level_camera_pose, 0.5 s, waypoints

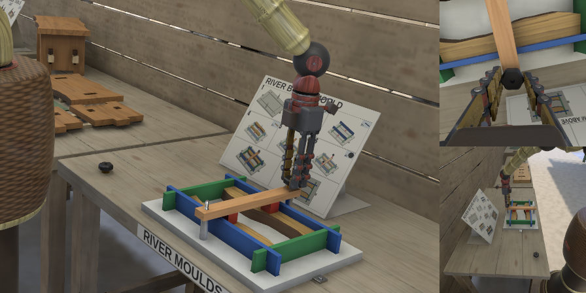R 226 502 1315, -1 100 0, -50 0 87, 37. Base. Camera 1464, 3 32 95, 99 -10 0
R557625579499600500450500587037 B500500500

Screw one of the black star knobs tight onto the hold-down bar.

R557625579500600499438501579048
